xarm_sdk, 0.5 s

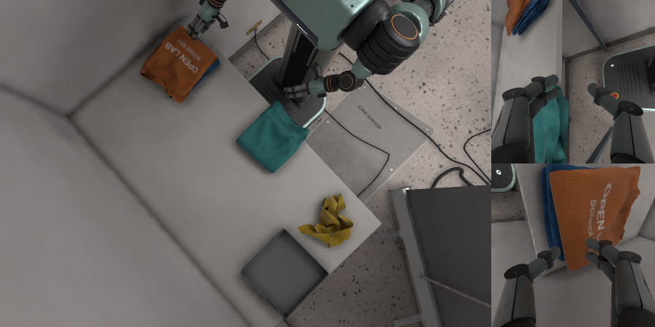R 223 -292 104, 55 -10 -83, 84 9 54, 38, tips 0 -28 145, 12 27 147, -12 27 147. L 97 93 45, 49 -55 -68, -78 6 -62, 43, tips 0 31 146, 12 -30 147, -12 -30 146. Base. Camera 513 274 1322, -7 -7 -99, -74 68 0
right.set_servo_cartesian([222.6, -292.4, 103.8, 147.0, 7.3, 91.1])
right.set_gripper_position(256)
right.move_thumb(0.0, -28.2, 145.3)
right.move_index(11.5, 26.8, 146.7)
right.move_middle(-11.5, 26.8, 146.6)
left.set_servo_cartesian([97.4, 93.0, 45.0, -137.5, -23.8, -114.6])
left.set_gripper_position(293)
left.move_thumb(0.0, 30.7, 145.9)
left.move_index(11.5, -29.9, 146.7)
left.move_middle(-11.5, -29.8, 146.5)
base.move(0.0, 0.0, 0.0)

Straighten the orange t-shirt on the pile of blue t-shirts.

right.set_servo_cartesian([222.0, -296.9, 101.0, 146.7, 8.5, 90.4])
right.set_gripper_position(253)
right.move_thumb(0.0, -27.6, 145.9)
right.move_index(11.5, 27.2, 147.1)
right.move_middle(-11.5, 27.1, 147.0)
left.set_servo_cartesian([97.6, 93.2, 45.0, -137.5, -23.8, -114.5])
left.set_gripper_position(294)
left.move_thumb(0.0, 31.0, 145.9)
left.move_index(11.5, -29.8, 147.0)
left.move_middle(-11.5, -30.5, 147.3)
base.move(0.0, 0.1, 0.0)
